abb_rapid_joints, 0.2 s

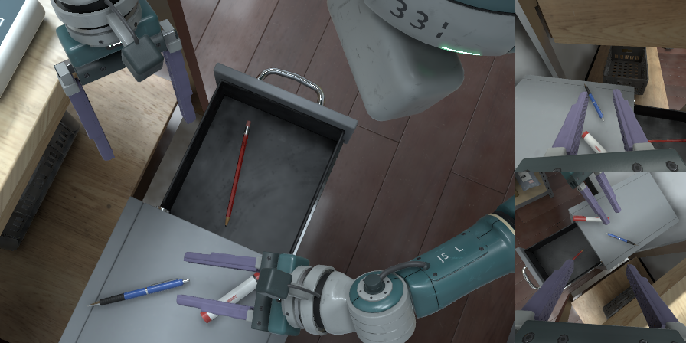R joints -34 90 38 143 -95 67 1, 280 -218 357, 35 27 -90, 78 -62 13, 80. L joints 34 4 -44 70 -110 48 -53, 401 -124 240, 22 -84 -50, -97 -26 1, 37. Torso joints 446. Camera 388 -40 965, -18 -9 -98, -40 91 -1
T_ROB_R: MoveAbsJ [-33.8,89.7,37.5,143.0,-94.8,67.2,1.1], vmax, fine, tool0;
T_ROB_R: g_MoveTo 80.0;
T_ROB_L: MoveAbsJ [34.4,4.1,-43.9,69.8,-110.2,48.2,-52.6], vmax, fine, tool0;
T_ROB_L: g_MoveTo 37.2;
Set_torso [446.3];

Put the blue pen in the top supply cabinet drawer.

T_ROB_R: MoveAbsJ [-33.8,89.6,37.5,142.9,-94.8,67.2,1.0], vmax, fine, tool0;
T_ROB_L: MoveAbsJ [31.8,-3.5,-46.3,63.5,-128.8,36.7,-37.5], vmax, fine, tool0;
